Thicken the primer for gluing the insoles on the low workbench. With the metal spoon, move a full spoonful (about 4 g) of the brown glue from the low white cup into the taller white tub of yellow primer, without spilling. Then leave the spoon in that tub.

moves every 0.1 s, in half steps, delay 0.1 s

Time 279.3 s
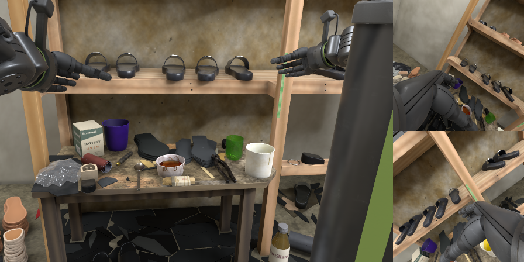C519 R553522456410529532538516591080t513490603i518589604m503590605r489590602l476588586e593469357 L455522385563531571575497434080t513510603i518411604m503411605r489410602l476412586e457476273

hold
Rm500499500
Ri498500500m500484499r500491501l500498501
Ri496500500m500463488r500464495l502480506
Ri496500500m501452468r502446473l505455497
Ri497500500m502463463r502455456l506448474
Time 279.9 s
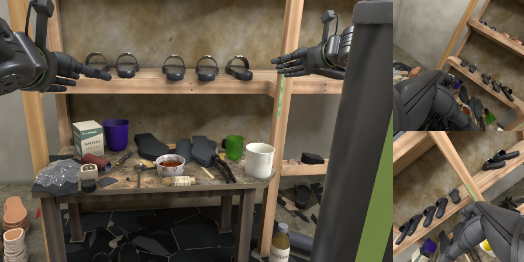C519 R553522456410529532538516591073t513490603i515589604m503563600r489567602l477577590e593469357 L455522385563531571575497434080t513510603i518411604m503411605r489410602l476412586e457476273

Rm502483472l504466460
Rr501496480l502488467
Rm500499494l500499487
Rm500500496r500501495l500501495
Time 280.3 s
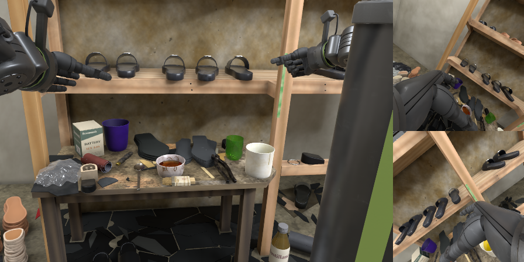C519 R553522456410529532538516591060t513489603i513589604m505537566r492533559l482532553e593469357 L455522385563531571575497434080t513510603i518411604m503411605r489410602l476412586e457476273

R496500502498498496500t500506501i500495501
R488502503496496491500t500509500i499490498
R477504506494490483500t500512495i500488494e554478537
R464506508491486476500t500513489i500487487e582466563
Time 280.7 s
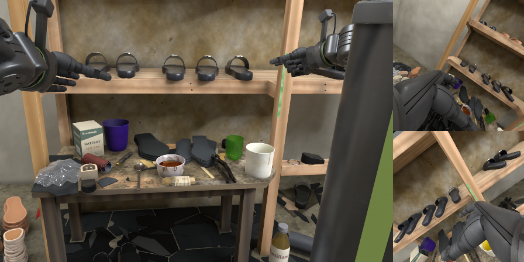C519 R552522456410532530537516592049t513496604i513580604m505537563r492534555l482533550e595469358 L455522385563531571575497434080t513510603i518411604m503411605r489410602l476412586e457476273

R453506508488484468500t500511487i500489488e603454598
R446506507488482464500t500511491i500490493e603448628
R443508506486482460500t501511495i501490498e588452649
R441508505487480458500t501510498i501488500e564462658
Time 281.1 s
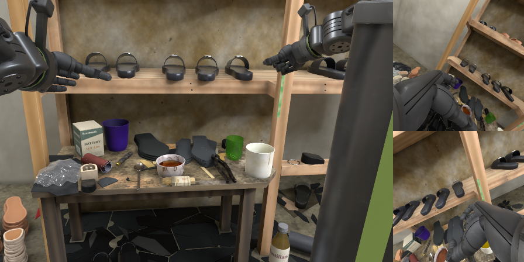C519 R544524457416550519531516594027t513511592i513566592m505537563r492534555l482533550e610462372 L455521385563531571575497434080t513510603i518411604m503411605r489410602l476412586e457476273

R437508507487482458500t501510499i500495500
R436506505486482456500i501495500
R434506506486484456500t500499500i501497499m500500499
R434504506488484455500t500506497i502488494m500500497r500500498l500500498
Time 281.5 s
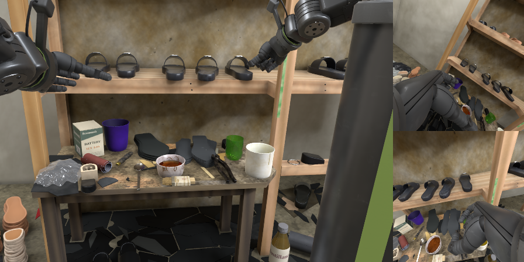C519 R534526458429571507525516595012t514522590i514558592m505537563r492534555l482533550e618457399 L455522385563531571575497434080t513510603i518411604m503411605r489410602l476412586e457476273

R430504506489486457500t500498500i500499500m499500500r500500501l501500500
R428502507491486456500t500502500m500500501r500500501e434530619
R424500507490488454500t501505499i501497500m500500501r500501500l501500500e417544602
R419500506490488454500t500501501i499502501m500500501r500501500l500500501e401554590
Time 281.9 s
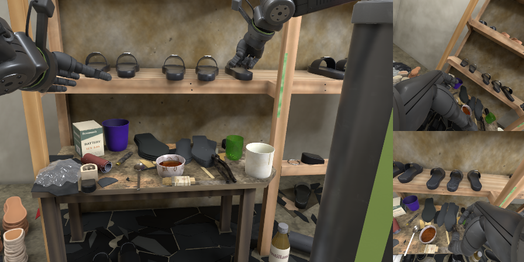C519 R522528459450587497522516596010t514522590i515554591m505537562r492534556l482533550e611461422 L455522385563532571575497434080t513510603i518411604m503411605r489410602l476412586e457476273

R427498505490490460500r500499500e406550568
R444496504494492472500r500499500e427538542
R440494488494490487500e431504565
R446496483495492494500i500501500e422448622
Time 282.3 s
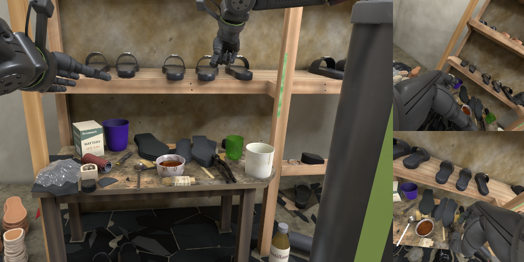C519 R511528459470595491520516597009t514524591i514555592m505537563r492533555l482533550e595469435 L455522385563531571575497434080t513510603i518411604m503411605r489410602l476412586e457476273

R470498496498496490500e416402651
R494502511498502486500e418394633
R499500516498504486500e423412595
R488498508497502488500e424434568
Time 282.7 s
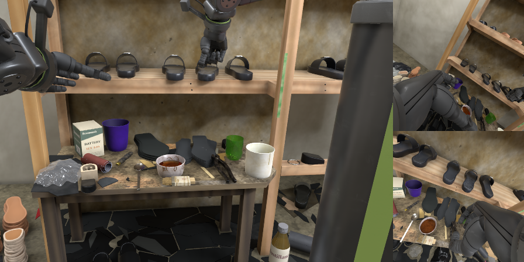C519 R505528458476597489518516597010t514523591i515556592m505537563r492533555l482533550e581458456 L455522385563531571575497434080t513510603i518411604m503411605r489410602l476412586e457476273

R477498502497500488500e411442556
R461496501496502486500e388438554
R448494502497506484500e371440544
R440490504497508484500e369444532
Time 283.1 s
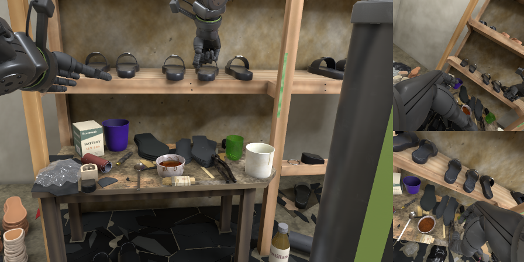C519 R500528459483598487521516596010t514523591i515556592m505537563r492533555l482533550e566448467 L455522385563532571575497434080t513510603i518411604m503411605r489410602l476412586e457476273

R437488503497512484500e371448517
R431484499496522482500e363450504
R428480498498532481500e360450492
R430476497496540482500e368454482
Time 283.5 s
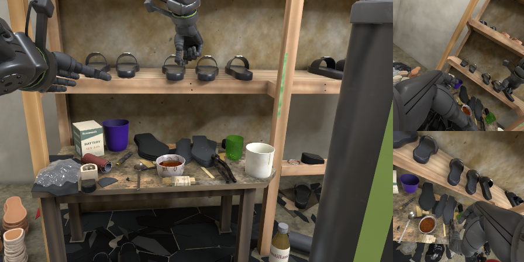C519 R490527459492599486532515594010t514523591i515556592m505537563r492533555l482533550e544438471 L455522385563531571575497434080t513510603i518411604m503411605r489410602l476412586e458476273

R436476494498544486500e388456477
R442474494497546488500e406466473
R449476495498546490500e419468472
R455476494497546493500e429472471
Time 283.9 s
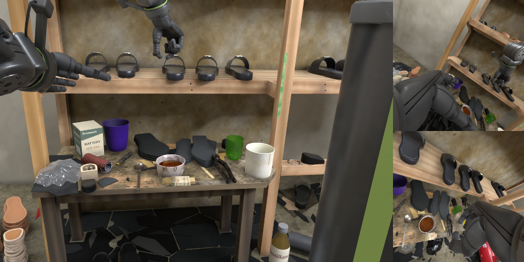C519 R479523459497599486556513582010t514523591i515556592m505537563r492533555l482533550e523431468 L455522385563531571575497434080t513510603i518411604m503411605r489410602l476412586e457476273

R458476495497546493500e438478471
R460476494497546495500e445480471
R464476494498544496500e449478471
R469478495499540498500e457480474
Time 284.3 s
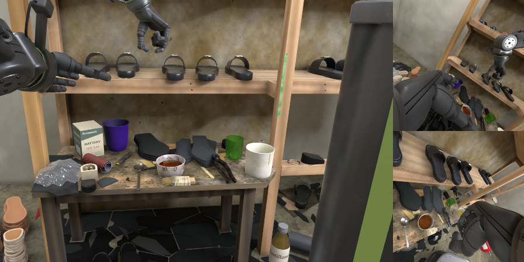C519 R471519458497599485577512563010t514523591i515556592m505537563r492533555l482533550e512426463 L455522385563531571575497434080t513510603i518411604m503411605r489410602l476412586e457476273

R473480495499534498500e462484476
R480484496499528498500e474488481
R486488498499520498500e483492486
hold
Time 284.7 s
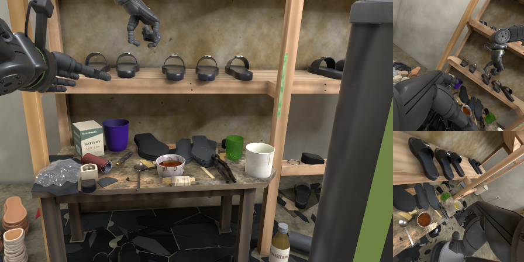C519 R466516457495599486588511546010t514523591i515556592m505537563r492533555l482533550e505423459 L455522385563531571575497434080t513510603i518411604m503411605r489410602l476412586e458476273

R499498498500504500500
R502498499
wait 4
R504500498
hold
R504498500
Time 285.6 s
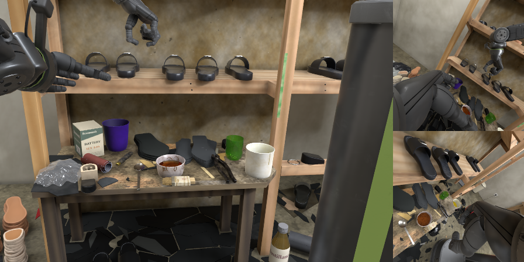C519 R466515457495599486590511543010t514523591i515556592m505537563r492533555l482533550e504423458 L455522385563531571575497434080t513510603i518411604m503411605r489410602l476412586e458476273

hold
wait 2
R502500499
R502504499 L502504499
R502512499e497514497 L502512499e499512503
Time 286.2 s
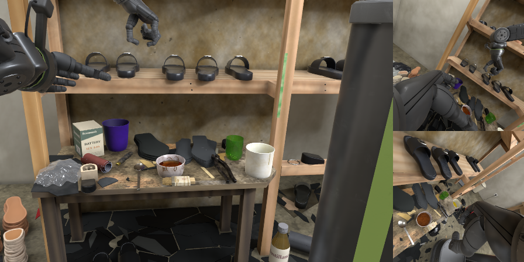C519 R466515457495599486590511543010t514523591i515556592m505537563r492533555l482533550e505422458 L455522385563531571575497434080t513510603i518411604m503411605r489410602l476412586e458476273

R502522499e497524499 L502522499e498524501
R502532499e499534498 L502532499e496534500
R502540499e499544498 L502540499e496544500
R502548499e499552498 L502550499e498550501
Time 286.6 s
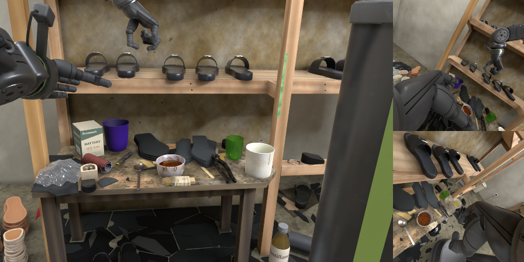C519 R466519457495599486590511543010t514523591i515556592m505537563r492533555l482533550e504426458 L455525385563531571575497434080t513510603i518411604m503411605r489410602l476412586e458480273

R502558499e497560497 L502558499e503558505
R502564499e497564497 L502564499e505560506
R502562499e497564497 L502562499e505558506
R502554499e499556498 L500554500e501552502
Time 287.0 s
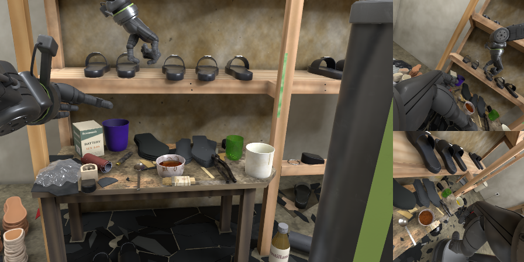C519 R466529457495599486590511543010t514523591i515556592m505537563r492533555l482533550e504435458 L455535385563531571575497434080t513510603i518411604m503411605r489410602l476412586e458489274

R502548499e499552498 L500548500e498550501
R502548499e499552498 L502548499e498550501
R502548499e499550498 L502548499e498550501
R502550499e499552498 L502550499e499552503
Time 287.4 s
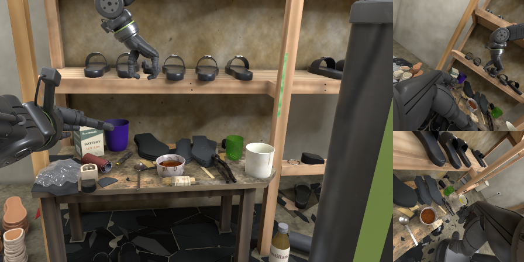C519 R466538457495599486590511543010t514523591i515556592m505537563r492533555l482533550e504445457 L455544385563531571575497434080t513510603i518411604m503411605r489410602l476412586e458498274

R502548499e499552498 L502550499e498552501
R502550499e499554498 L502552499e498554501
R503552501e499556498 L502552499e499554503
R503552501e499556498 L503552501e499552503
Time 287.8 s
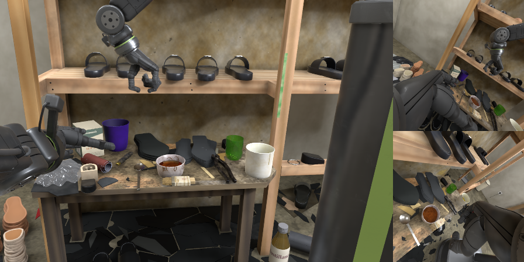C519 R466547457495599486590511543010t514523591i515556592m505537563r492533555l482533550e504453457 L455553385563531571575497434080t513510603i518411604m503411605r489410602l476412586e458507274

R502550499e499554498 L501550502e499550503
R500548500e499552498 L500548500e498550501
R502546499e499550498 L502546499e497550499
R502550499e499552498 L502550499e498552501
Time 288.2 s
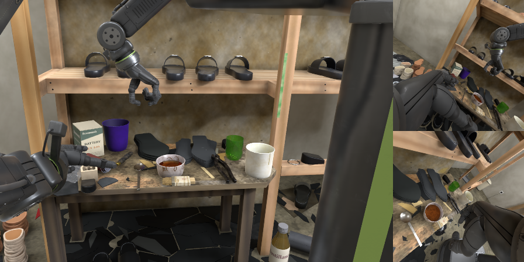C519 R466556457495599486590511543010t514523591i515556592m505537563r492533555l482533550e504463457 L455562385563531571575497434080t513510603i518411604m503411605r489410602l476412586e458516274

R502548499e499552498 L502548499e498550501
R502550499e499554498 L500550500e499550503
R500548500e499550498 L502548499e498550501
R502548499e499552498 L502548499e498552501
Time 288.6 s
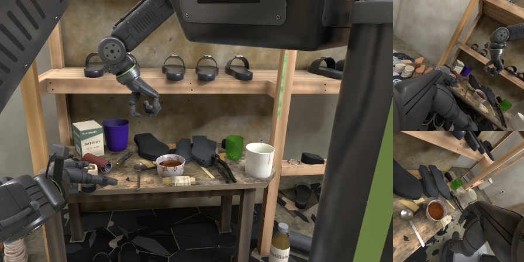C519 R466565457495599486590511543010t514523591i515556592m505537563r492533555l482533550e504471457 L455571385563531571575497434080t513510603i518411604m503411605r489410602l476412586e458525274

R502550499e499554498 L502552499e500554500
R502552499e499556498 L500554500e501554502
R502550499e499554498 L500550500e498552501
R500550500e499554498 L502550499e498552501
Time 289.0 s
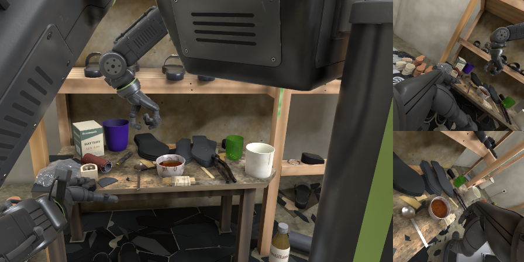C519 R466575457495599486590511543010t514523591i515556592m505537563r492533555l482533550e504483457 L455581385563531571575497434080t513510603i518411604m503411605r489410602l476412586e458536274

R500550500e499554498 L502550499e497552499
R503552501e499556498 L502552499e498554501
R502550499e500552500 L500548500e497552499
R502544499e501548502 L500542500e495548498
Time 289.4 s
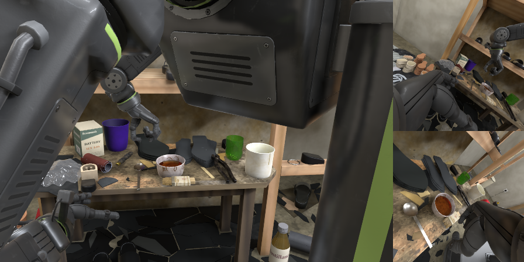C519 R466583457495599486590511543010t514523591i515556592m505537563r492533555l482533550e504489457 L455589385563531571575497434080t513510603i518411604m503411605r489410602l476412586e458543274

R502534499e501540502 L500534500e492542497
R502524499e500530500 L502526499e495530498
R502514499
hold
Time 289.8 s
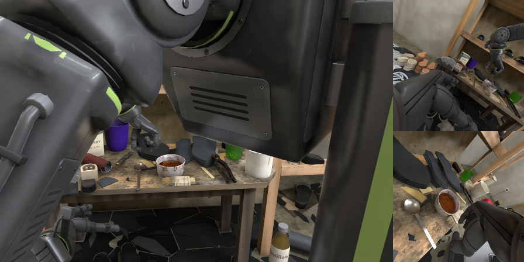C519 R466589457495599486590511543010t514523591i515556592m505537563r492533555l482533550e505496458 L455596385563531571575497434080t513510603i518411604m503411605r489410602l476412586e457550273

hold
hold
R496510502502504499500
R494520505503508501500e483514486
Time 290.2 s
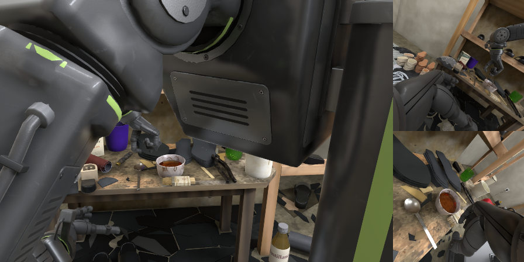C519 R466590457495599486590511543010t514523591i515556592m505537563r492533555l482533550e504497458 L455596385563531571575497434080t513510603i518411604m503411605r489410602l476412586e457551273

R486538509504512500500e472524473
R484550512507518501500
R479558512509522500500
R483562510510524502500
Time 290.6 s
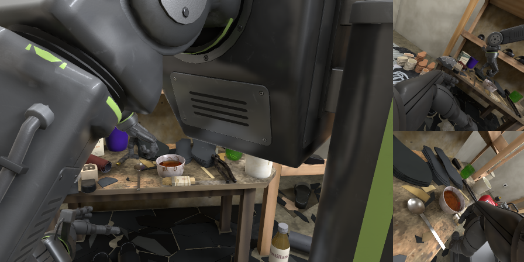C519 R464597459494599489593509536010t514523591i515556592m505537563r492533555l482533550e501501454 L455596385563531571575497434080t513510603i518411604m503411605r489410602l476412586e457551273

R485560507510522502500
R491554504510522502500
R495544503509518500500
R496536502507516501500
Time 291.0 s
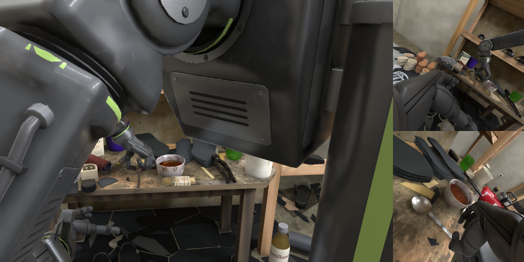C519 R461607460493600495597508523010t514523591i515556592m505537563r492533555l482533550e497512448 L455596385563531571575497434080t513510603i518411604m503411605r489410602l476412586e457551273

R498526501505512502500
R500516500
R502508499503504501500
hold
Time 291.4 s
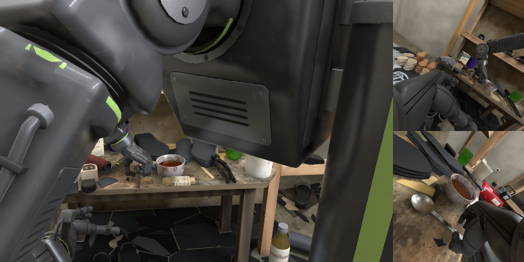C519 R460612461492600499598508516010t514523591i515556592m505537563r492533555l482533550e496519444 L455596385563531571575497434080t513510603i518411604m503411605r489410602l476412586e457551273

R502500499
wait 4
R502504499
R502508499
R502510499
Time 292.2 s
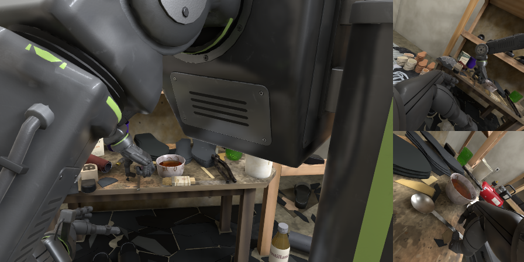C519 R461613461493600499598507516010t514523591i515556592m505537563r492533555l482533550e496520443 L455596385563531571575497434080t513510603i518411604m503411605r489410602l476412586e457551273

R501510502
R503512501
R503512501500498500500
R502512499
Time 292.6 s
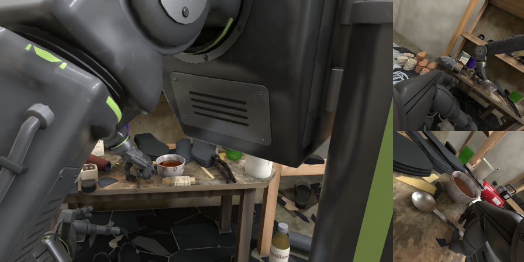C519 R461614461493600499598507516010t514523591i515556592m505537563r492533555l482533550e496522442 L455596385563531571575497434080t513510603i518411604m503411605r489410602l476412586e457551273

R500510500
R502498499
Rt501499501
hold
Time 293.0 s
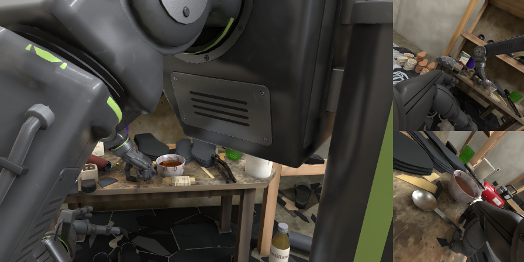C519 R461615461493600499598507517010t514524590i515556591m505537563r492533555l482533550e496523441 L455596385563531571575497434080t513510603i518411604m503411605r489410602l476412586e457551273

hold
hold
hold
Rt500503500i500497500
Rt500505500i500495500
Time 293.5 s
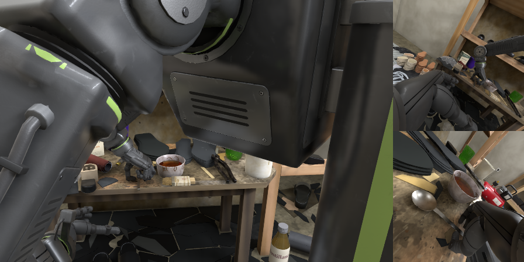C519 R461615461493600499598507517010t514523591i515556591m505537563r492533555l482533550e496522441 L455596385563531571575497434080t513510603i518411604m503411605r489410602l476412586e457551273

hold
Ri501495500
Ri501495500
Rt500501500i501495500
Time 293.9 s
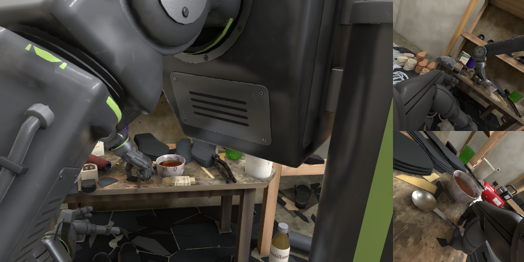C519 R461615461493600499598507517003t514528591i515551592m505536563r492533555l482533550e496522441 L455596385563531571575497434080t513510603i518411604m503411605r489410602l476412586e457551273

Rt500501500i500495500
Rt500503500i500495500
Rt500504500i500495500
Rt500499500i500499500
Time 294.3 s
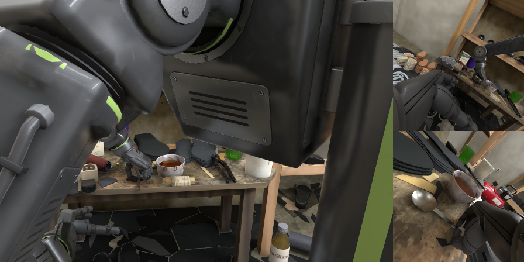C519 R461615461493600499598507517000t514529591i515546592m505536562r492533555l482533550e496522441 L455596385563531571575497434080t513510603i518411604m503411605r489410602l476412586e457551273

R502502499t501502498i501497497m500500499l500500499
Rt501504497i501496496m500500497r500500498l500500498
Ri501496497
R500502500m500500497r500500497l501500498
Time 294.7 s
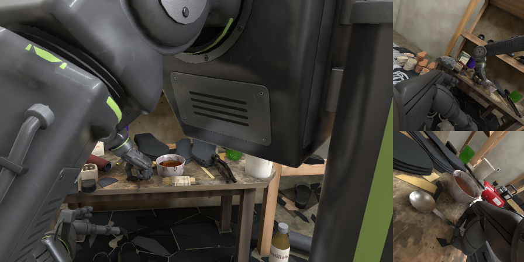C519 R461615461493600499598507517000t515529590i516545591m505536560r492533554l482533549e496523441 L455596385563531571575497434080t513510603i518411604m503411605r489410602l476412586e457551273

Rm500500497l501500498
R502502499r500500498
hold
Rm500500497r500500498l500500498
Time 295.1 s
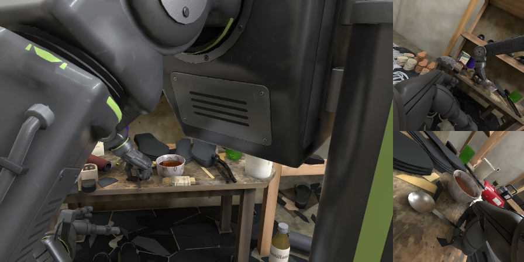C519 R460615461493600499598507517000t514529590i516545591m505537557r492533552l483533547e496523441 L455596385563531571575497434080t513510603i518411604m503411605r489410602l476412586e457551273

hold
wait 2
Rm500501499r500501499l500501499
hold
hold
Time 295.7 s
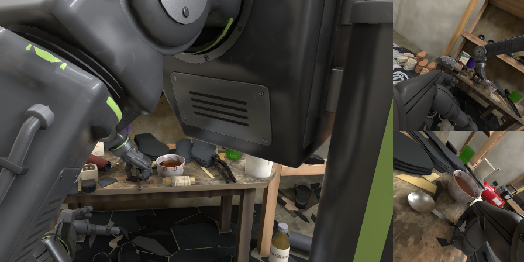C519 R461615461493600499598507517000t514529590i516545591m505537554r492534549l482534545e496523441 L455596385563531571575497434080t513510603i518411604m503411605r489410602l476412586e457551273

R502494499e502494499 L500490500e498492501
R502480499i500496499r500501499e502482499 L500478500e498478501
R502464499e500464500 L502462499e498462501
R502446499e500448504 L502448499e497452499
R502440499e502442508 L502440499e495446498
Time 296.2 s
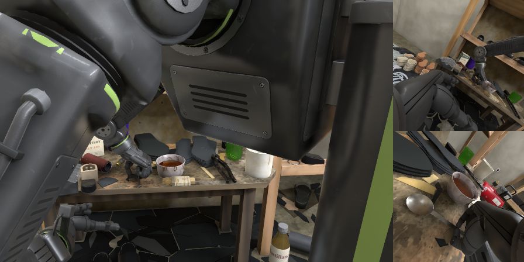C519 R461612461493600499598507517000t515529590i516544591m505537554r492535549l482534544e496520441 L455593385563531571575497434080t513510603i518411604m503411605r489410602l476412586e457548273

R503442501e503444505 L500442500e496448500
R503448501e501450502 L500448500e498450501
R502450499e500452500 L500450500e498452501
R500452500e500454500 L503452501e499454503
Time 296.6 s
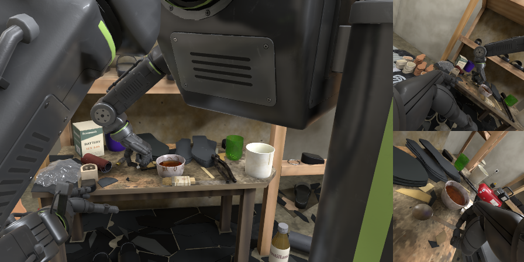C519 R461603461493600499598508517000t515529590i516544591m505537554r492535548l482534544e496510443 L455584385563531571575497434080t513510603i518411604m503411605r489410602l476412586e456539273

R502454499e499456498 L502454499e499454503
R502452499e501456497 L502454499e501454502
R502452499e501454497 L502452499e501452502
R502452499e501454497 L502452499e501452502
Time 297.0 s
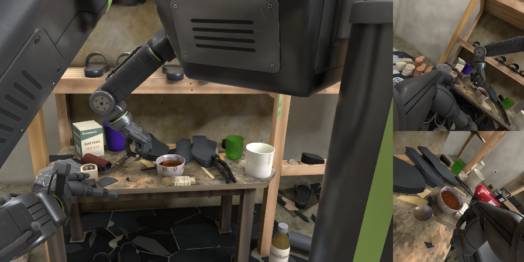C519 R461594461493600499598507517000t515529590i516544591m505537554r492535548l482534544e496502443 L455575385563531571575497434080t513510603i518411604m503411605r489410602l476412586e456531272

R502452499t501506497i500498499r499501500e501454497 L503452501e499452503
R502452499e501454497 L500452500e499452503
R502452499e501454497 L500452500e501452502
R503458501e498460492 L500458500e504456505
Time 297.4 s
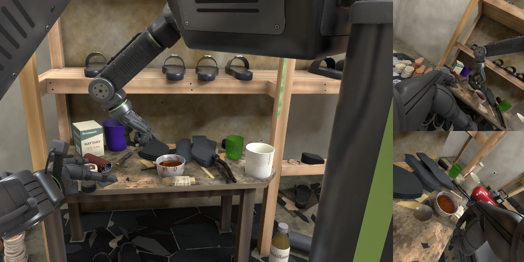C519 R461586461493600499598507517000t515529590i516544591m505537554r491535548l482534544e496494443 L455567385563531571575497434080t513510603i518411604m503411605r489410602l476412586e456523273

R502470499e499474487 L502470499e507466506
Re499488489 Le504480505
hold
L503498501
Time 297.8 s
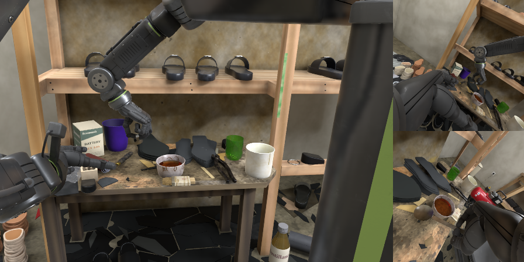C519 R461581461493600499598507517000t515530590i516545591m505537554r491535549l482534544e496488441 L455562385563531571575497434080t513510603i518411604m503411605r489410602l476412586e457516273

hold
hold
R507496501498496501500
R517498503498490501500
